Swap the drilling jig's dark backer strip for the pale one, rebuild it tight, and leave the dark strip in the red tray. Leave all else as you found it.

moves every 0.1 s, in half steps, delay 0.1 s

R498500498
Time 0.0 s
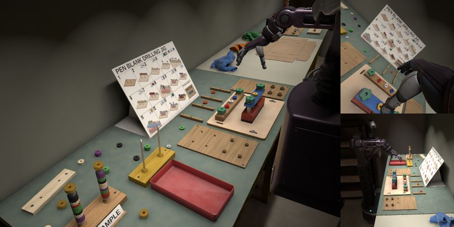C530 R572589488500600500415500552081t513490603i518589604m503590605r489590602l476588586e645546436

E509500
E531501
E564503
E597504
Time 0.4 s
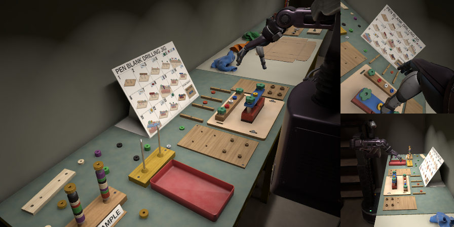C530 R572589488500600500415500552081t513490603i518589604m503590605r489590602l476588586e645546436

E624505
E638506
E640506
E630506
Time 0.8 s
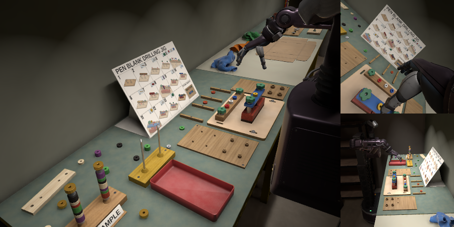C530 R572589488500600500415500552081t513490603i518589604m503590605r489590602l476588586e645546436

E607504
E573503
hold
hold
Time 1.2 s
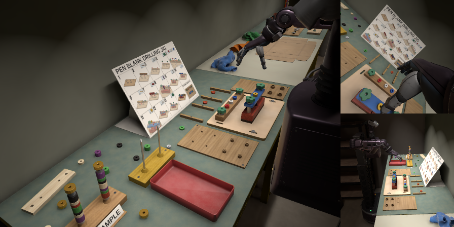C530 R572589488500600500415500552081t513490603i518589604m503590605r489590602l476588586e645546436

hold
hold
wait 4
Ri501500500r500493501l500499501
Rm501500500r500468497l501483506
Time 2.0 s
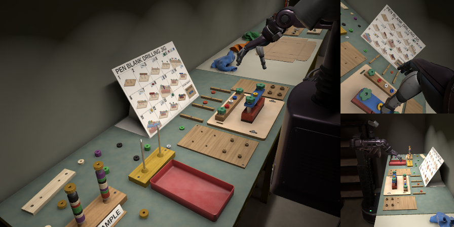C530 R572589488500600500415500552081t513490603i518589604m503590605r489590602l476588586e645546436

Ri502500500m502500500r501447475l505456499
Rr502455458l506448476
Rr501478462l504465460
Rl501489468
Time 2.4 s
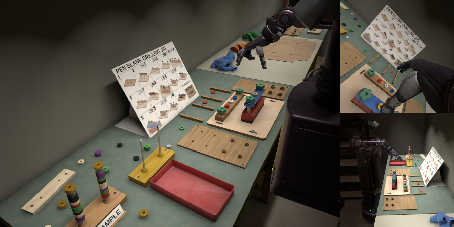C530 R572589488500600500415500552081t513490603i520589604m505590605r491534571l482536575e645546436

Rl500501484
Rr501500498l500501496
Rr500500498 B499498499
Rr500500496l501500499 B497493496
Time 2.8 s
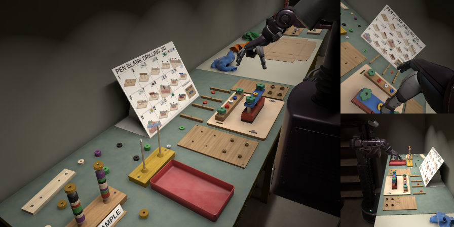C530 R572589488500600500415500552081t513489603i520589604m505590605r491534559l482533551e645546436

B495484491
Rr500500498 B492475487
B488468483
B485462479
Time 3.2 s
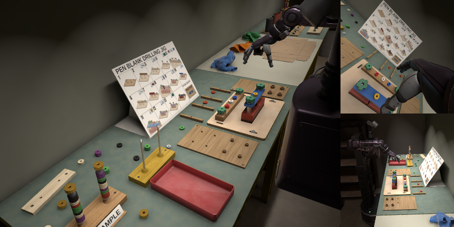C530 R582589493500600500416500555081t513489603i520589604m505590605r491534556l482533550e652547439

B484456475
B482450472
B480448471
B479445469
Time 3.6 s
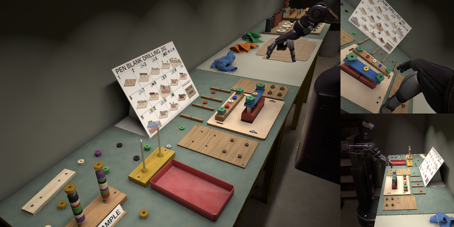C530 R606589504500600500420500560081t513489603i520589604m505590605r491534556l482533550e674547446

B479444469
B479442468
B479444469
B479446470
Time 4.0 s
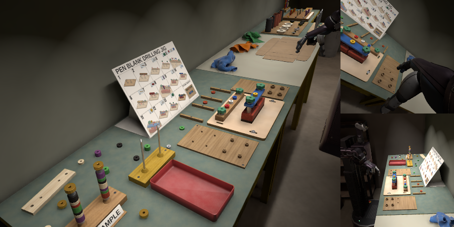C530 R641589517500600500426500567081t513489603i520589604m505590605r491534556l482533550e704546452

B481450472
B483455474
B486461478
B488467482
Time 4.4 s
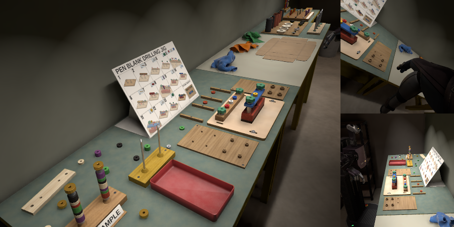C530 R678589526500600500433500574081t513489603i520589604m505590605r491534556l482533550e730546455

B491474486
B494482490
B497490495
hold
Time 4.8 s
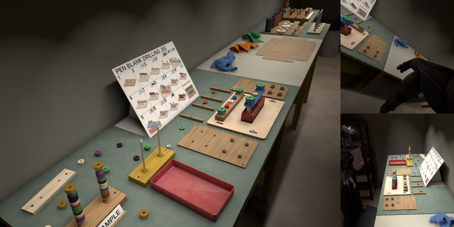C530 R693589528500600500436500576081t513489603i520589604m505590605r491534556l482533550e745546456

hold
hold
hold
hold
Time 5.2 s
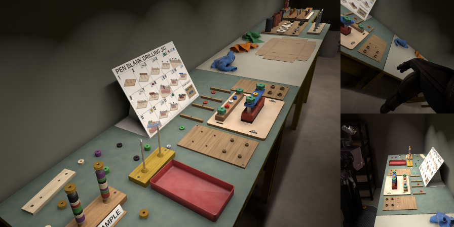C530 R692589528500600500435500576081t513489603i520589604m505590605r491534556l482533550e746546457

R497502500
R493506499497502503500
R486516501493502507500e506522514
R478530504491504513500e508538524
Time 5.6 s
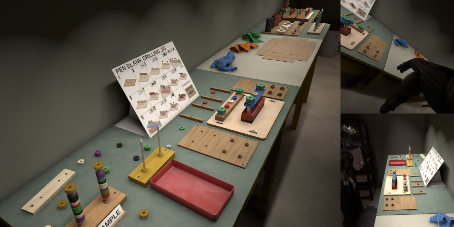C530 R692590528498600499436500577081t513489603i520589604m505590605r491534556l482533550e746547457

R466544507487506518500e508554536
R451554507481506521500e504566547
R431560505477504522500e495576563
R410562505474502523500e485576570
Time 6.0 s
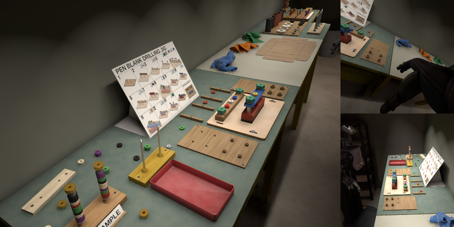C530 R684599529485598488439500579081t513489603i520589604m505590605r491534556l482533550e747557463

R387560500473500521500e470578584
R367554493473496518500e454576593
R348544484474492514500e436562601
R340532474476490508500e416548599
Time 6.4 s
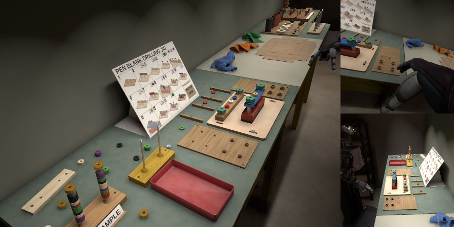C530 R661611528472591470437507578081t513489603i520589604m505590605r491534556l482533550e742572480

R335518465482488502500
R336506455490488496500
R343496447498488490500e377500583
R356488445505490486500
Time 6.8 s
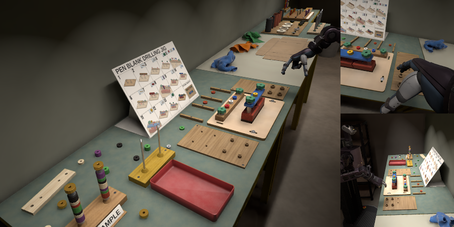C530 R628614521475587457431515571081t513489603i520589604m505590605r491534556l482533550e722581499

R374480448515492481500
R394480453520496481500
R412478461526500483500e395412518
R430476470530504484500e409324488
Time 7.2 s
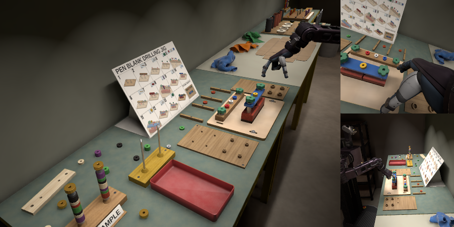C530 R604611511489593465430518569081t513489603i520589604m505590605r491534556l482533550e696578511

R449472481532506486500e421332471
R463472491533508487500e430386467
R470476497529508491500e440428470
R477478501525506493500e456442471
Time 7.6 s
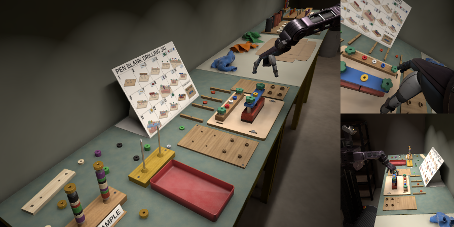C530 R594607509497599484434510574081t513489603i520589604m505590605r491534556l482533550e678549508

R485480502521506495500e466456475
R490486499515504498500e478472483
R496492499e491486492
R499496499503500500500
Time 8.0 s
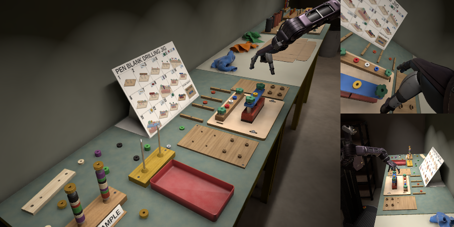C530 R591603510500600499437500578081t513489603i520589604m505590605r491534556l482533550e671540503

hold
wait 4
R498500496
hold
hold
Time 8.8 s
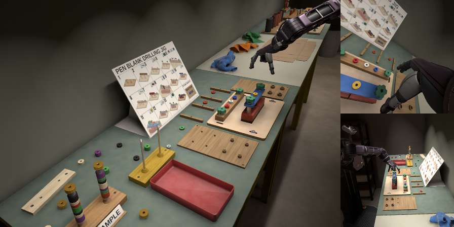C530 R591603510500600500437500578081t513489603i520589604m505590605r491534556l482533550e670539502

R500498494
hold
hold
R500506497t500504501i500495501m500495500
R500514497t500512501i500485501m500488500
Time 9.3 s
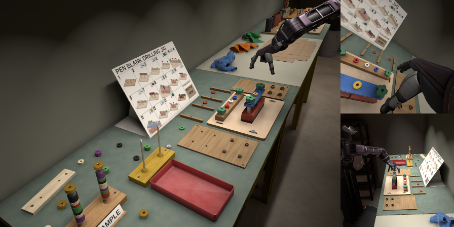C530 R591603510500600500437500578081t513489603i520589604m505590605r491534556l482533550e670539502

R501530499m500488500
R503542500t500512500i500489500m500488500
R504552498t500510500i500496500m500494500
R503554497t500506500i500496500m500495500
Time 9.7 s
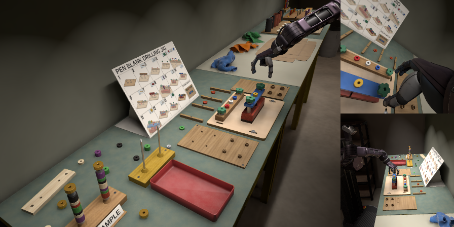C530 R591608510500600500437500578061t513502604i520574605m505576605r491534556l482533550e669542504

R501548496t500505500i500499500m500498500e497540519
R500536497t501514499i500493500m500493499r500500498l500500499e497538516
R501526499t500505500i500498500m500498500r500500499l500499500e499526510
R500518497t500497500i500500499m500499500
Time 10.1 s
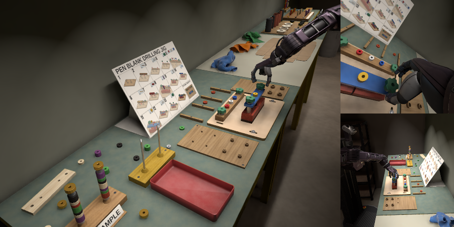C530 R592618510500600500437500578046t513512604i520570606m505571605r491534555l482533550e668549507

R500510497i500502499r500500501l500500501
Ri500502500
hold
hold
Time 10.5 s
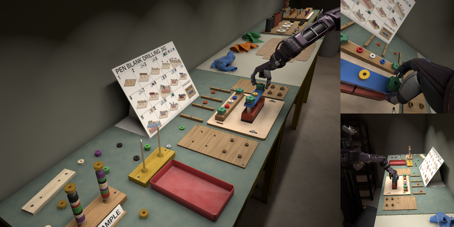C530 R592621510500600500437500578048t513509604i520570605m505570605r492534556l482533550e668551507

Rt500507500i500493500m500494500
Rt500513500i500488500m500488500
Ri500488500m500488500
Rt500502500i500499500m500499500
R498498496t501508498i499497499m500497498r500500498l500500498
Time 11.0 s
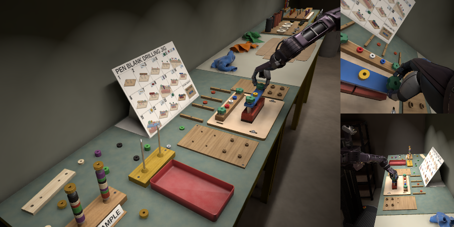C530 R592621510500600500437500578032t513517605i520562605m505562605r492534556l482533551e668551507

Rt501518495i499492498m500493497
Rt502524492i499488497m500489496r500500497l501500498
Rl501501498
Rt503524492i498486497m500486496r500500498
Rr500500498l500500498
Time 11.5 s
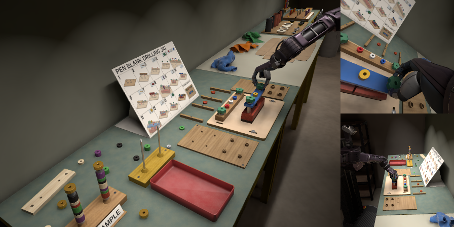C530 R592621510500600500437500578026t513521604i520559605m505560605r492534553l482533548e668551507

R500498497500498500500i498487497r500500498l500500498
R500498497500488500500r500500498
R500498497500474500500
R500498497500460500500t502525491r500500498l500501498
R500498497500448500500
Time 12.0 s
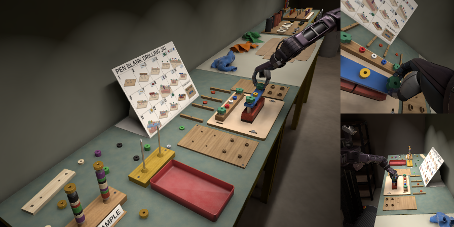C530 R592621510500600500433500574025t513521604i520558605m505559605r492534550l482534546e670551508

R498498496500440500500e537520509
R498498496500438500500m500488495r500501499l500501499
R500498497500438500500
R500498497500442500500
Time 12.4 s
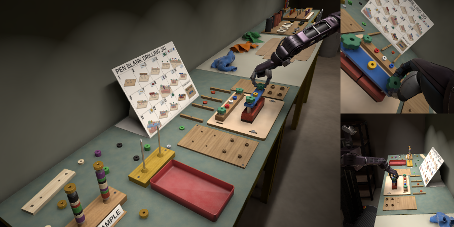C530 R592621510500600500411500545025t513521604i520558605m505559605r492534549l482534544e676554509

R500498497500452500500
R498498496501464501500r500501499
R498498496501478501500
hold
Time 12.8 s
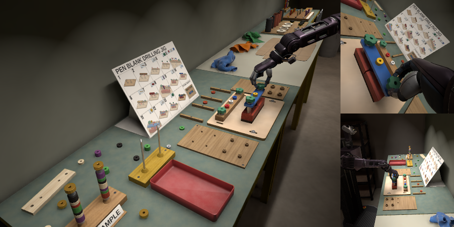C530 R592621510500600500400500508025t513521604i520558605m505559605r492535548l482535543e679557510

hold
hold
Rt501513497i499494499m500494498
R496498496501500499500t501500500i500500501m500499500
R487498496t500498500i500502500m500502500
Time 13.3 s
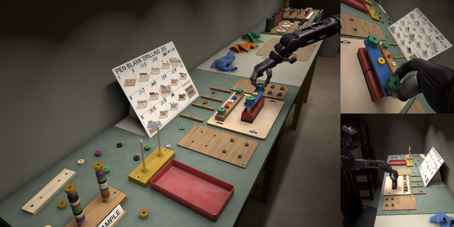C530 R592621510499600500400499504026t513520604i520559606m505559605r492535547l482535543e679558510

R479500497t500497500i500504500m500505500
R480500504500502500500t500492499i500510499m500511500r500500501l500500501
R484500512t500494499i500509500l501498503
R481500521500504500500r500499505l500499503
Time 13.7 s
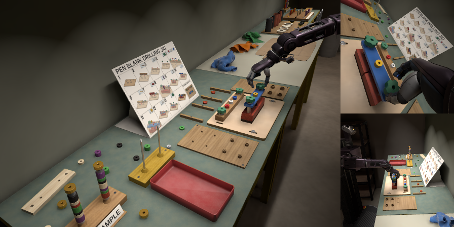C530 R589620510500600500400500504046t514507604i520565605m505567605r492535548l482535544e676558510

R477500525501506499500i500503500r500499504l500498504
R470500519501508499500t497504500l500499503
R463500505t497507500r500500502l501499503
R464500486500506500500t499508500e466488493
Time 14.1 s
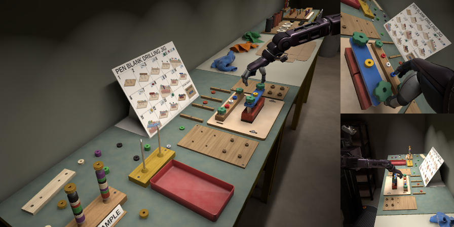C530 R584621515500600500400500508055t511502604i520570605m505570605r492534552l482533548e672559510

R472498475500508500500t503509500r500500502
R487498464501508501500t507509501l500500501
R504498460501508501500t509506501r500500502
R520500466500508500500t510501501
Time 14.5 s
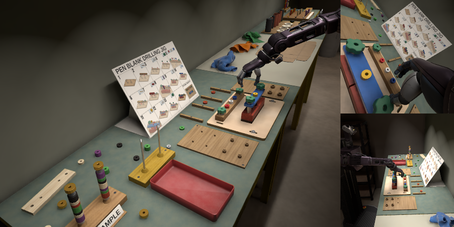C530 R580620510499600500401500512043t507514604i520570605m505570605r492534554l482533550e667556509

R530500479501508499500t508496501
R537502495501508499500t505493501
R536502508t502491501
R529502521499506499500t499490501
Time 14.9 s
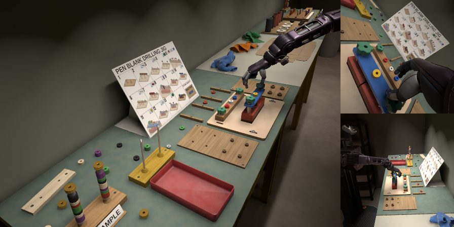C530 R585620507499600500401499516041t519516604i520570605m505570605r492534555l482533550e670554509

R520502532500508500500t495490500
R503502538501508499500
R488502535501506499500t492497499
R473500524501506499500t491501500
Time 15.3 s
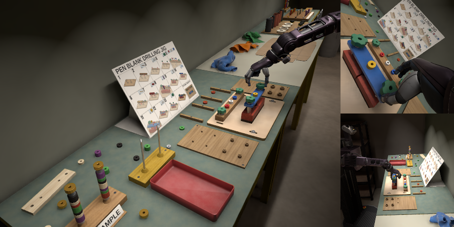C530 R588620513500600500402500521055t520502604i520570605m505570605r492534555l482533550e674555509

R465500512500506500500t491506500e464494495
R463500496500506500500t494509500e463492493
R466498481501506501500t499511500
R480498468503508500500t504511500
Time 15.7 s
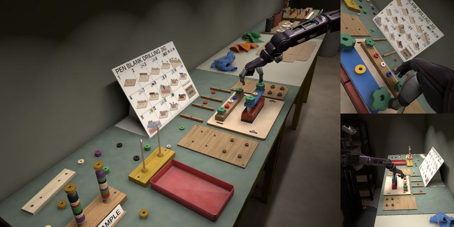C530 R583620515500600499403500524056t506501603i520570605m505570605r492534555l482533550e669555509

R495498463501508499500t509509501
R512500463500508500500t511504501e510498501
R525500469500508500500t511498502e526510507
R536502487500508500500t509493501
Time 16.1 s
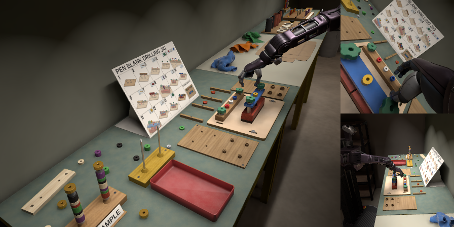C530 R581620509500600500404500528038t510519603i520570605m505570605r492534555l482533550e666553508

R538502502500508500500t505490501
R533502517501508499500t501489501
R526502528501508499500t497489501
R510502536501506499500t494491500
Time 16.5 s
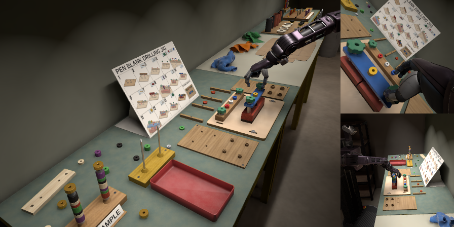C530 R587620510500600500406500533046t522511604i520570605m505570605r492534555l482533550e673554509

R495502538501506499500t493495500
R479500529500506500500t492500500
R470500519500506500500t491505500
R465500503503506500500t493510500
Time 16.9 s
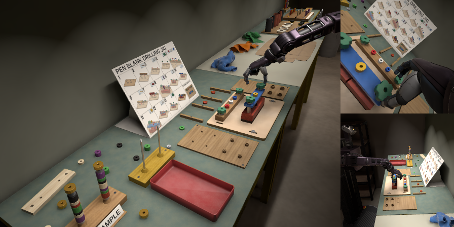C530 R587620516500600499407500537060t514498604i520570605m505570605r492534555l482533550e673555509

R463500488503508500500t497512500
R473498473501508501500t503512500
R487498464500508500500t508510501e484488494
R505498462500508500500t512505501e497486494
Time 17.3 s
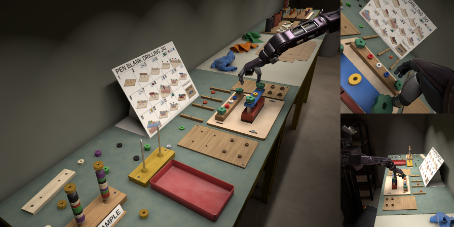C530 R581620515500600500409500541046t502512603i520570605m505570605r492534555l482533550e667555509

R518500465500508500500t512499502
R532502480500508500500t510493502
R538502494501508499500t507490501
R536502511501508499500t502489501
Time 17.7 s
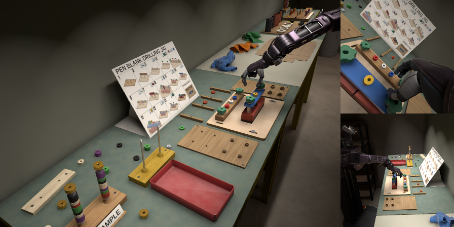C530 R584619509500600500410500545039t517518604i520570605m505570605r492534555l482533550e668553508

R530502524500506500500t498489500
R517500532500506500500t495490500
R503500538501508499500t491494500
R486500533501508499500t490499500
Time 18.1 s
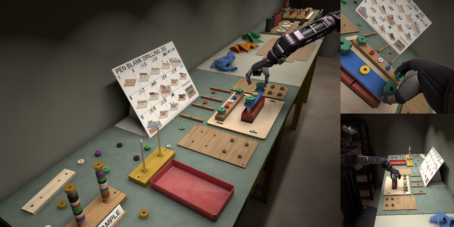C530 R589620512500600499412500548052t522505604i520570605m505570605r492534555l482533550e673554509

R474500525503506500500t491505500
R465500509501506501500t493509500
R463500496501506501500t498511500e463494493
R468498479500508500500t502511500
